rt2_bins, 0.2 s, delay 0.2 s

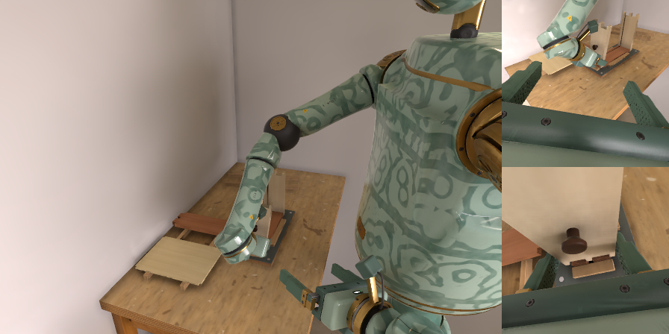R 388 -159 899, -13 -81 -58, -96 25 -14, 70. L 254 120 1043, 54 -82 -18, -83 -49 -26, 110. Base. Camera 315 593 1477, 9 -90 -42, -100 -9 -2

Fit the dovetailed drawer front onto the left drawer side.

0 129 128 126 130 138 127 116 128 128 128 128 128 128 0 128 128 128
